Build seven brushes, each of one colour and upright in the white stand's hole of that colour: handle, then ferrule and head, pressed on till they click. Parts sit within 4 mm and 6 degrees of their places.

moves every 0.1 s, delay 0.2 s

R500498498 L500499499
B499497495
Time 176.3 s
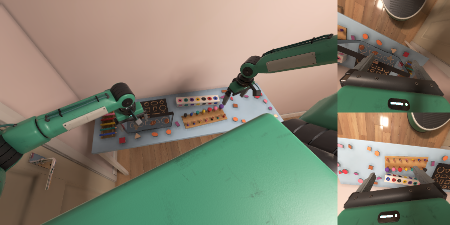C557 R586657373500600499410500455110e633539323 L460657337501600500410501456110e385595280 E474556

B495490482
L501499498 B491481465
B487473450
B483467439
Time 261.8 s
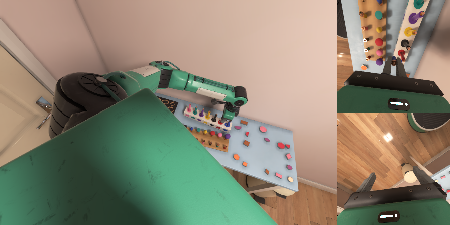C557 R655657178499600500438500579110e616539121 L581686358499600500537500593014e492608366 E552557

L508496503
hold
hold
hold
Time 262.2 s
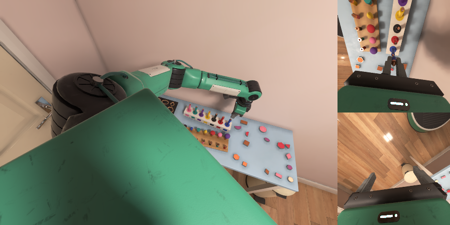C557 R655657178499600500438500579110e615539121 L592682361498600500542500591014e502605364 E552557

hold
hold
L499499500
hold
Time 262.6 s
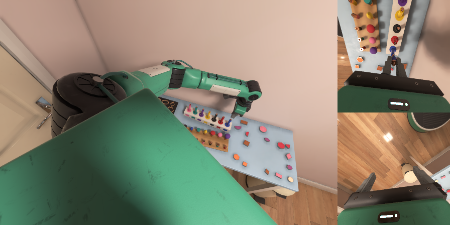C557 R655657178499600500438500579110e616539121 L593682361499600500542500591014e502605364 E552557

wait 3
L499500499
L499501499
L499505498
L499508498
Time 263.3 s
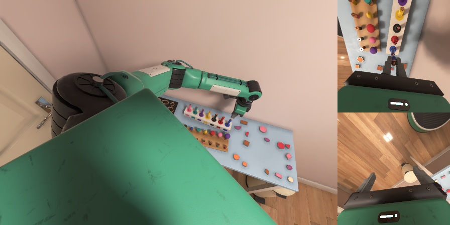C557 R655657178499600500438500579110e615539121 L593682361499600500542500591014e502606364 E552557

L499512498
L498513499
L498513500
L499511501
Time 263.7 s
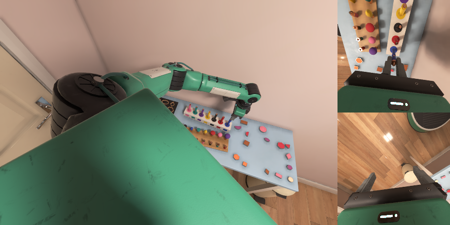C557 R655657178499600500438500579110e615539121 L593686360499600500542500591014e503607362 E552557

L499508501
L499505500
hold
L497504500500500500515
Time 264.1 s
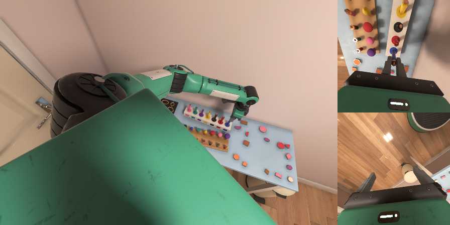C557 R655657178499600500438500579110e616539121 L593690360499600500542500591014e504609361 E552557

L497504500500500500512
hold
L499499500
L499497500
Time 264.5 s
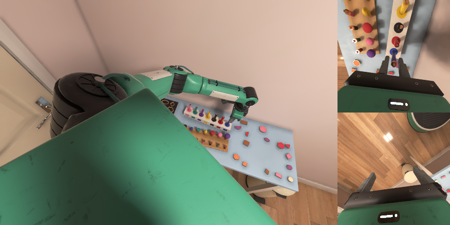C557 R655657178499600500438500579110e616539121 L593691360499600500542500591026e503609360 E552557

L499494500
L499488501
L498474502
L497461501500498500500
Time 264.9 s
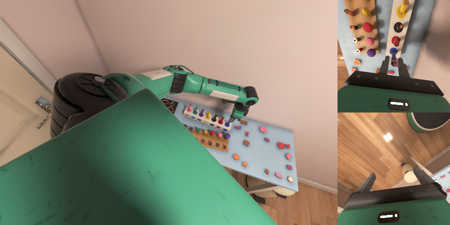C557 R655657178499600500438500579110e615539121 L593691360499600500542500591026e503609361 E552557

L495457493500496499500
L493466481500495499500e494490509
L491492467500495500500
L491518457500495500500
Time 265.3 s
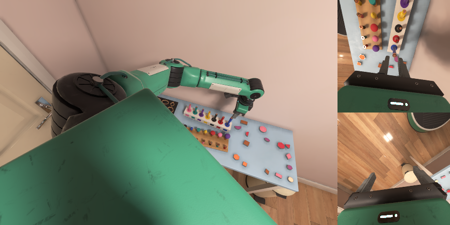C557 R655657178499600500438500579110e615539121 L592675358500600501538499592026e500605365 E552557

L490539453499495500500
L490546454499495500500
L488548458500495500500
L489545462500496499500
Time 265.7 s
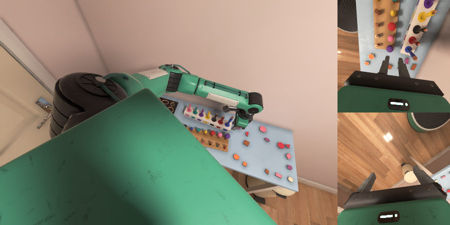C557 R655657178499600500438500579110e615539121 L588684341500600500531500595026e499609363 E552557

L490534471500497499500
L493521481500498500500
L496509492
L498503497
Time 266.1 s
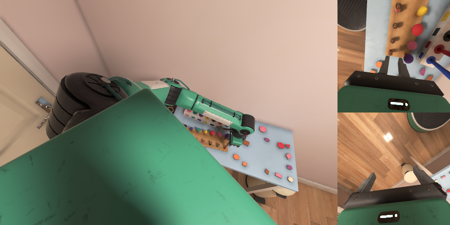C557 R655657178499600500438500579110e616539121 L585701327500600501526499597026e499620354 E552557

hold
hold
hold
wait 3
L498503500
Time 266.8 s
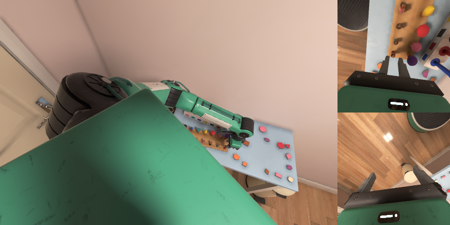C557 R655657178499600500438500579110e616539121 L584702325500600500526500597026e499621353 E552557

L497508500
L497516499e503503495
L498521499
L498519500
L499514500
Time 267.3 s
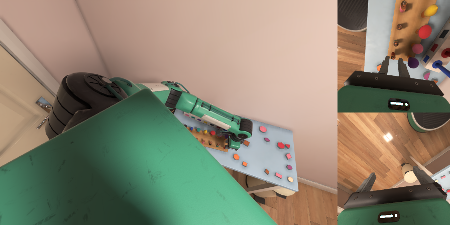C557 R655657178499600500438500579110e616539121 L584706325500600500526500597026e499622352 E552557

L499507500
L499503499500499499474
hold
L498499500
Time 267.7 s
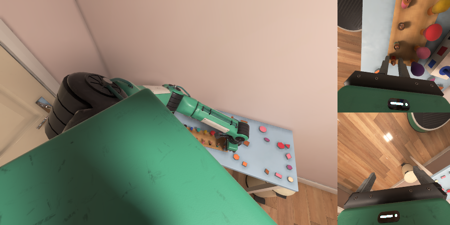C557 R655657178499600500438500579110e616539122 L584713325500600500526500597026e500624349 E552557

hold
hold
L499495500
L498489501500501500500
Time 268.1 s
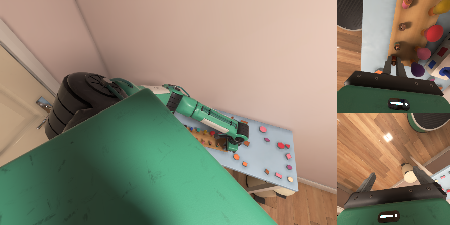C557 R655657178499600500438500579110e616539122 L584713325500600500525500597014e499625349 E552557

L495476505500502500500
L492464511499503500500
L491456525499504500500
L493456538500505501500
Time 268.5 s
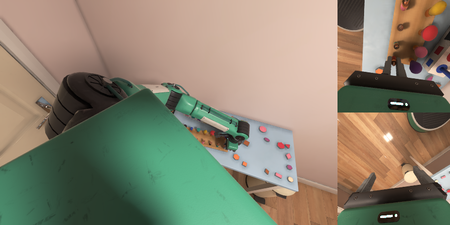C557 R655657178499600500438500579110e615539122 L583708326500600501526499597014e498623352 E552557

L497461549500505501500e493473525
L501468556500505501500e496473522
L503475558500505500500
L504480555500506500500
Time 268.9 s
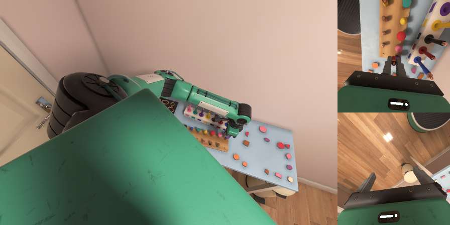C557 R655657178499600500438500579110e616539121 L581691340500600500532500595014e493614362 E552557

L503486541501505500500
L501492525501504500500
L499497511
L499498504500501500500
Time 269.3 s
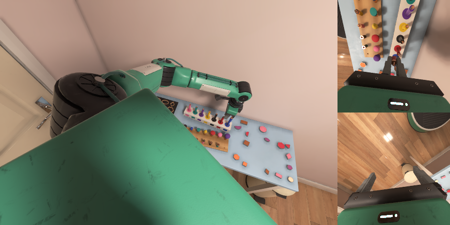C557 R655657178499600500438500579110e616539121 L583682362499600500540500592014e492606368 E552557

hold
hold
hold
hold
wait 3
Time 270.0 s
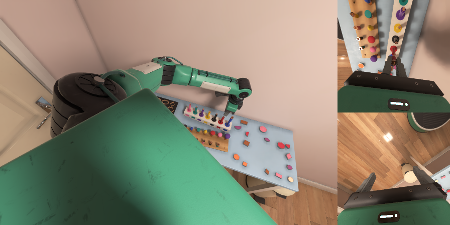C557 R655657178499600500438500579110e615539121 L583682365499600501542500591014e492605368 E552557

L499502500
L499506500
L498512501
L498515500
L498515500
L499513500
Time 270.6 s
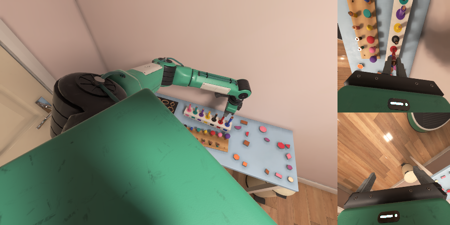C557 R655657178499600500438500579110e616539121 L583684365499600501542500591014e493606367 E552557

L499509500
L499506500
hold
L497504500500500500514
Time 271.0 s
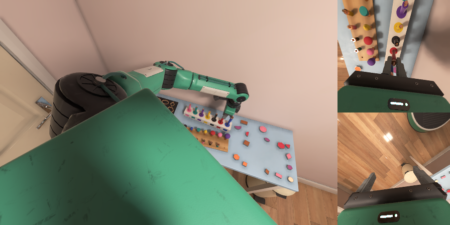C557 R655657178499600500438500579110e616539121 L583690365499600501542500591014e494608366 E552557

L497504501500500500512
L498503501
hold
hold
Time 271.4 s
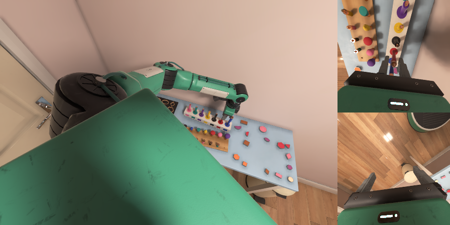C557 R656657178499600500438500579110e616539122 L583691365499600501542500591028e494609366 E552557

L498495499
L499492500
L499483501
L498475500
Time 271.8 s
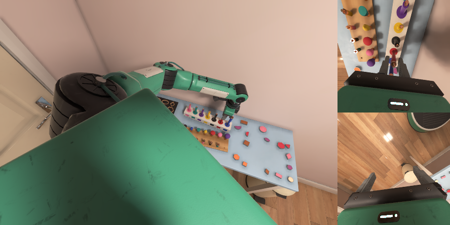C557 R655657178499600500438500579110e615539121 L583691365499600501542500591026e493608365 E552557

L495467496500499500500
L491466489500498500500e492487510
L484476479500497500500e488492508
L478492468499497500500e485501504
